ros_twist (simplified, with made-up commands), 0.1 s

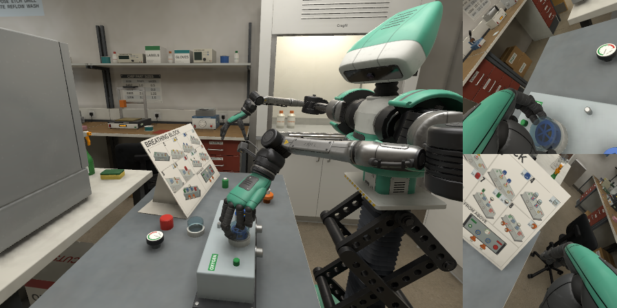R 544 -337 194, 0 0 -100, 100 0 0, 96, tips 15 -12 123, 21 106 124, 4 106 125, -13 107 122, -28 104 102. L 465 316 113, 1 0 -100, -68 -73 0, 46, tips 15 -12 124, 23 -73 126, 6 -73 126, -10 -40 66, -21 -39 60. Base. Camera 433 799 438, 10 -95 -28, -99 -11 1

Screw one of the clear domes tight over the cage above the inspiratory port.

right_twist: {linear: {x: 0.000, y: 0.000, z: 0.000}, angular: {x: 0.00, y: 0.00, z: 0.00}}
right_gripper: {position: 0.096}
right_thumb: {thumb_x: 0.000, thumb_y: 0.000, thumb_z: 0.000}
right_index: {index_x: 0.000, index_y: 0.000, index_z: 0.000}
right_middle: {middle_x: 0.000, middle_y: 0.000, middle_z: 0.000}
right_ring: {ring_x: 0.000, ring_y: 0.000, ring_z: 0.000}
right_little: {little_x: 0.000, little_y: 0.000, little_z: 0.000}
left_twist: {linear: {x: 0.003, y: -0.002, z: 0.002}, angular: {x: 0.03, y: 0.01, z: -1.96}}
left_gripper: {position: 0.029}
left_thumb: {thumb_x: 0.001, thumb_y: -0.054, thumb_z: -0.005}
left_index: {index_x: 0.000, index_y: 0.000, index_z: 0.000}
left_middle: {middle_x: 0.000, middle_y: 0.034, middle_z: -0.006}
left_ring: {ring_x: 0.000, ring_y: 0.000, ring_z: 0.000}
left_little: {little_x: 0.000, little_y: 0.000, little_z: 0.000}
cmd_vel: {linear: {x: 0.000, y: 0.000}, angular: {z: 0.00}}
